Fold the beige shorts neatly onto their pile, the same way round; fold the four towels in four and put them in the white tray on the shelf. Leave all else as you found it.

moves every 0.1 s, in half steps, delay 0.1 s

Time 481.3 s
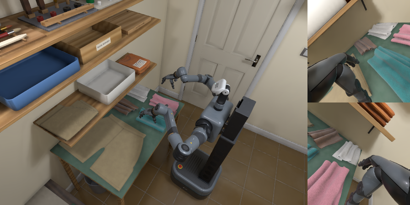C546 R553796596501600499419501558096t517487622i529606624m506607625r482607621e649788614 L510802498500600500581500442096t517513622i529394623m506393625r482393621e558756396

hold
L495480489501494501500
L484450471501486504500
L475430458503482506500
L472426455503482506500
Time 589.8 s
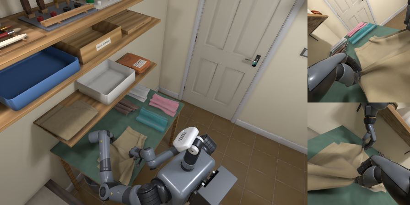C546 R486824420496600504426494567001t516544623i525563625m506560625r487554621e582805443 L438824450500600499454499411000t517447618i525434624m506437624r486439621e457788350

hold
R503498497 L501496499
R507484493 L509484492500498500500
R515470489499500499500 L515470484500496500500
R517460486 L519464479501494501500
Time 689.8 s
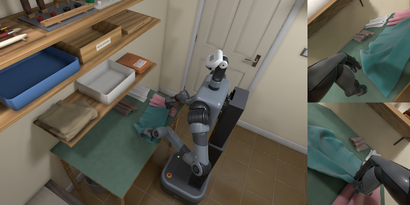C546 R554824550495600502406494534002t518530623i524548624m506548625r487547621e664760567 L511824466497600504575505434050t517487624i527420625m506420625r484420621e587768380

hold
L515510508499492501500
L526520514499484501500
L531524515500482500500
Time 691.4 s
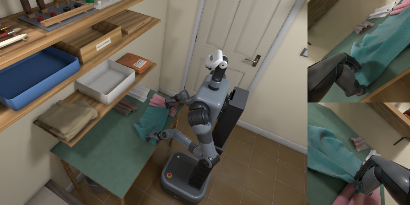C546 R554824550495600502406494534002t518530623i524548624m506548625r487547621e664760567 L523841471495600502586505450050t517487624i527420625m506420625r484420621e606772397

hold
hold
L500502500
L500506500
L500506500
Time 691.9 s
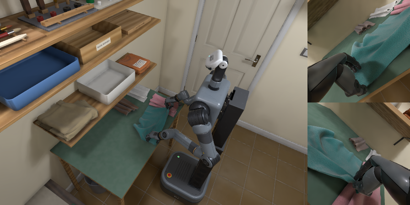C546 R554824550495600502406494534002t518530623i524548624m506548625r487547621e664760567 L523841471495600502587505451050t517487624i527420625m506420625r484420621e607772397

L500506500
L500506500
L500506500
L500506500
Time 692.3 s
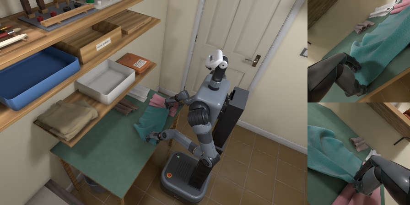C546 R554824550495600502406494534002t518530623i524548624m506548625r487547621e664760567 L522842471495600502587505451050t517487624i527420625m506420625r484420621e606773398

hold
hold
Lt500495500i500505500m500505500r500505500
hold
Li500505500m500505500
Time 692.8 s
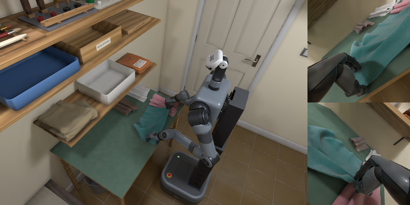C546 R554824550495600502406494534002t518530623i524548624m506548625r487547621e664760567 L522842471495600502587505451050t517487624i526421625m506420625r484421621e606773398

Li500505500m500505500r500505500
L499506499i500505500m500505500r500505500
Lt501499500i500505500m500505500r500505500
Li499505500m500505500r500505500
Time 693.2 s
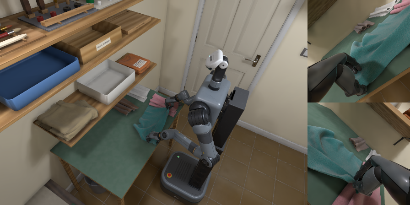C546 R554824550495600502406494534002t518530623i524548624m506548625r487547621e664760567 L523842471495600502587505451043t516486624i526427625m506426625r485427621e606773398

Li499506500m500506500r500505500
Lt500499500i499506500m500506500r500505500
Li499506500m500506500r500505500
Li499507499m500506499r500505500
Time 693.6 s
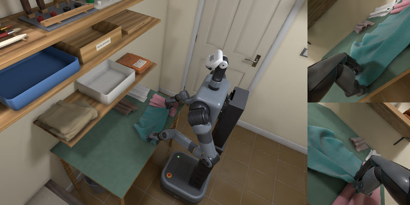C546 R554824550495600502406494534002t518530623i524548624m506548625r487547621e664760567 L522842471495600502587505451039t517487624i525432625m506431625r486433621e606773398

Li499507499m500507499r500505500
Li499507499m500507499r500505500
Lr500505500
Li500505500m500505500r500505500
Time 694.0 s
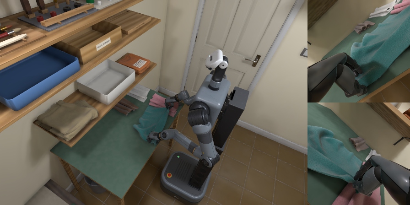C546 R554824550495600502406494534002t518530623i524548624m506548625r487547621e664760567 L522842472495600502587505451033t517487624i525439625m506438625r486439621e606773398

Li500505500m500505500r500505500
Li499505500m500505500r500505500
Li499507499m500506499r500505500
Li499507499m500507499r500505500
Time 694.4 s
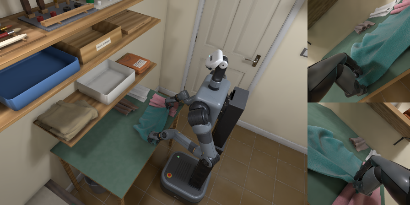C546 R554824550495600502406494534002t518530623i524548624m506548625r487547621e664760567 L522842472495600502587505451029t517488624i524442625m506442625r487445621e606773398

Li499507499r500505500
Li499507499m500506500r500505500
Lm500506500
Lt500493500i500504499m500504499
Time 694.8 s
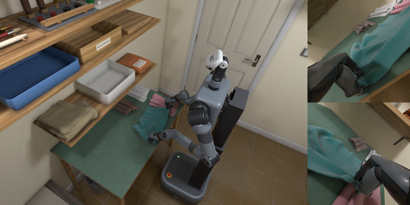C546 R554824550495600502406494534002t518530623i524548624m506548625r487547621e664760567 L522842472495600502587506451024t517488624i524448625m506447625r487451621e606773398

Lt501479498i499508497m500505497
Lt503466493i499514494m500509495
Lt504461487i498519490m500513493
Lt503468488m500512495
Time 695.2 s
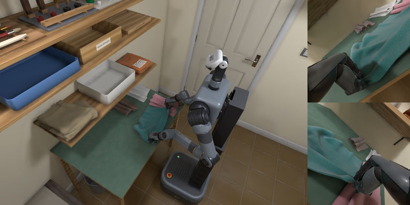C546 R554824550495600502406494534002t518530623i524548624m506548625r487547621e664760567 L522842472495600502587506451005t517474623i523454623m506450624r487453621e606773398

Lt503468488
L501506499
L501508499t504468488
hold
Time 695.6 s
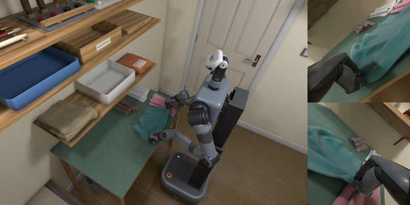C546 R554824550495600502406494534002t518530623i524548624m506548625r487547621e664760567 L522842471495600502587506451001t517471623i523453624m506454623r487453621e606773398

hold
L501506499
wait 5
R494492500 L494480497
R492484500500502500500 L487454495
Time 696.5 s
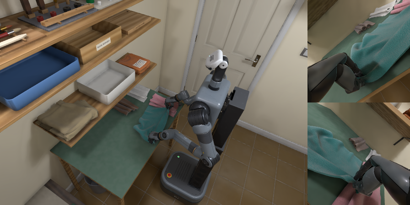C546 R554824550495600502406494534002t518530623i524548624m506548625r487547621e664760567 L522842471495600502587505451001t517471623i523453624m506454624r487453621e606773398

R489478497501504499500 L482442495501500499500
R489476497 L479440495t504468487
R487474495500502500500 L477442496
R486474497500504500500 L475444496500502500500
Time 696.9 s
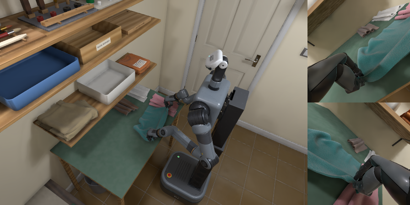C546 R552819549495600502407495535002t518530623i524548624m506548625r487547621e662761568 L518830470495600503587505451000t517470623i524452624m506454624r487453621e604772394

R485474495e480506508 L470446498
R482472492500504500500 L465448497500502500500
R479468492 L459450497500502500500
R480466491500502500500 L458450496499504499500
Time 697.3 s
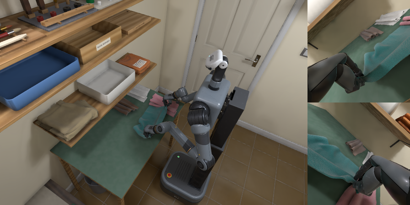C546 R548813548495600502408495538002t517530623i524548624m506548625r487547621e659762569 L511818470495600503586505450000t517470623i524452624m506454624r487453621e598774392

R480464491500504500500 L458450496
R479464489 L458450496500502500500
R479462489500502500500 L462452494
R479460489500502500500 L466450493500502500500
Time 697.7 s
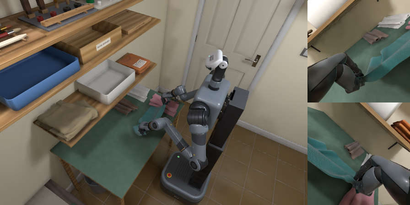C546 R543805546495600502408495540002t517530623i524548624m506548625r487547621e653765569 L502808469496600503585505448000t517470623i524452624m506454624r487453621e587776392

R481456488500504500500 L471448489499502501500
R482452487 L475444485499502501500e459498492
R482450487501502499500 L478444485
R482446487501504499500e452510507 L479444487500502500500
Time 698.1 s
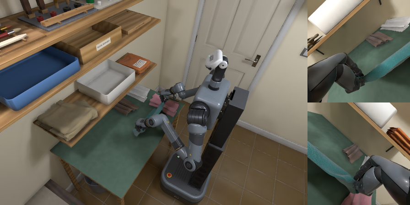C546 R539796543495600502409494542002t517530623i524548624m506548625r487547621e646768569 L496796467496600503585505447000t517470623i524452624m506454624r487453621e579777391

R482442487 L481442485
R482440487499502499500 L481442485e467506514
R483442488499502499500m500489493 L484444485e496538581
R486446488500502500500 L485448487e518556651
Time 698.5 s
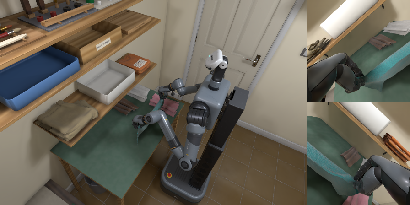C546 R535783540496600502410495543002t517530623i524548624m506548625r487547621e635770569 L491784463495600503584505447000t517470623i524452624m506454624r487453621e571777392

R490458493 L492462491500502500500e517540638
R496480498 L497482497497502500500e505514569
L500496497e498504518
hold
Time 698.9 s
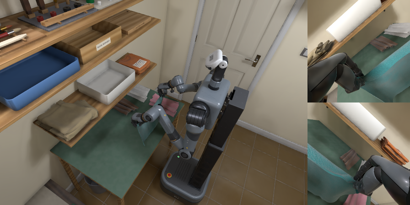C546 R533776539496600502410495544002t517530623i524548624m506548625r487547621e626771569 L490777462496600503584505446000t517470623i524452624m506454624r487453621e574785416

hold
hold
hold
hold
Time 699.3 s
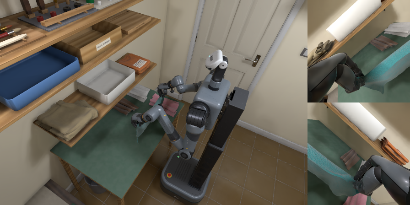C546 R533776539495600503410495544002t517530623i524548624m506548625r487547621e626771569 L490777462496600503584505446000t517470623i524452624m506454624r487453621e574785416

hold
hold
hold
hold
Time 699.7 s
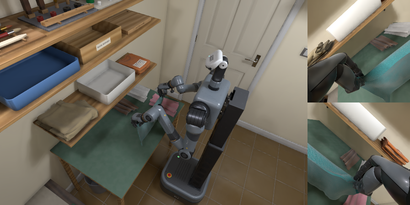C546 R533776539495600503410495544002t517530623i524548624m506548625r487547621e626771569 L490777462496600503584505446000t517470623i524452624m506454624r487453621e574785416

hold
hold
hold
hold
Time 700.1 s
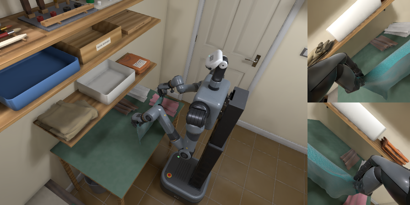C546 R533776539496600503410495544002t517530623i524548624m506548625r487547621e626771569 L490777462496600503584505446000t517470623i524452624m506454624r487453621e574785416

hold
hold
hold
hold
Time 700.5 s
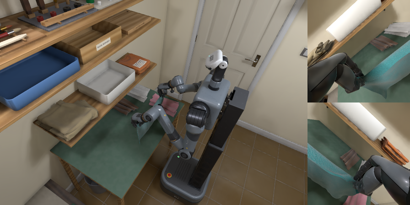C546 R533776539496600503410495544002t517530623i524548624m506548625r487547621e626771569 L490777462496600503584505446000t517470623i524452624m506454624r487453621e574785416

hold
hold
hold
hold
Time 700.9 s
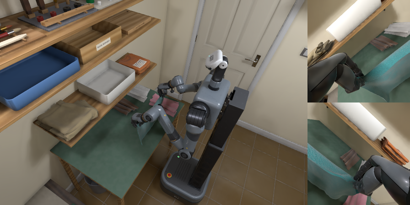C546 R533776539496600503410495544002t517530623i524548624m506548625r487547621e626771569 L490777462496600503584505446000t517470623i524452624m506454624r487453621e574785416

hold
hold
hold
hold
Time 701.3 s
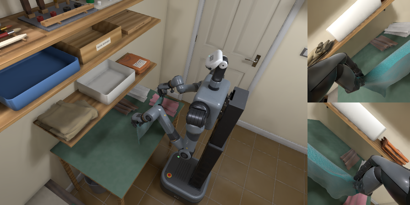C546 R533776539496600503410495544002t517530623i524548624m506548625r487547621e626771569 L490777462496600503584505446000t517470623i524452624m506454624r487453621e574785416

hold
hold
hold
hold
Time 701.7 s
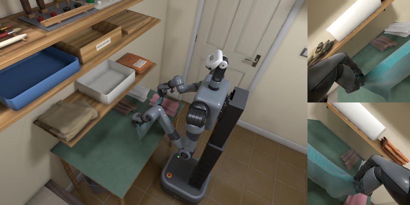C546 R533776539496600503410495544002t517530623i524548624m506548625r487547621e626771569 L490777462496600503584505446000t517470623i524452624m506454624r487453621e574785416

hold
hold
hold
hold
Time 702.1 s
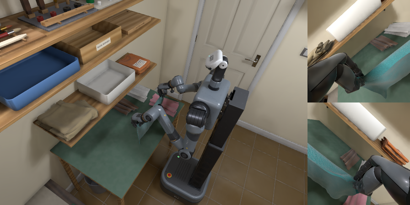C546 R533776539496600503410495544002t517530623i524548624m506548625r487547621e626771569 L490777462496600503584505446000t517470623i524452624m506454624r487453621e574785416

hold
hold
hold
hold
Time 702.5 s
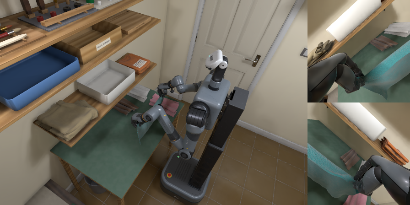C546 R533776539496600503410495544002t517530623i524548624m506548625r487547621e626771569 L490777462496600503584505446000t517470623i524452624m506454624r487453621e574785416

hold
hold
hold
hold
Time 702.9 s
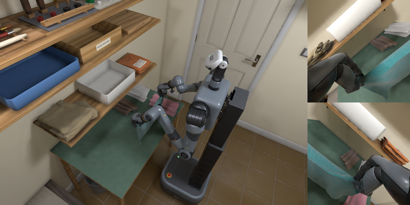C546 R533776539496600503410495544002t517530623i524548624m506548625r487547621e626771569 L490777462496600503584505446000t517470623i524452624m506454624r487453621e574785416

hold
hold
hold
R494522503500502500500 L494518503e503496480
R486542508 L488536508e505494465
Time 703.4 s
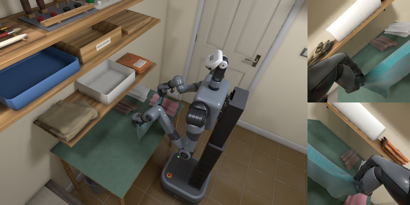C546 R533776539496600503410495544002t517530623i524548624m506548625r487547621e626771569 L490777462496600503584505446000t517470623i524452624m506454624r487453621e574785416

R474546513 L477542513e497496473
R465540519 L465538519500498500500e481496482
R460530524 L457530524e470498495
R455522525 L455524525
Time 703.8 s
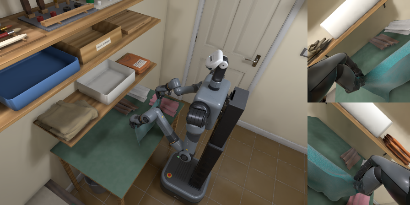C546 R529785541496600503411495545002t517530623i524548624m506548625r487547621e627771569 L486785465496600502584505447000t517470623i524452624m506454624r487453621e572784411

R454518527 L454520527
R452516528 L454518527e457496504
R454518527 L455518525e460496502
R455522525 L457522524
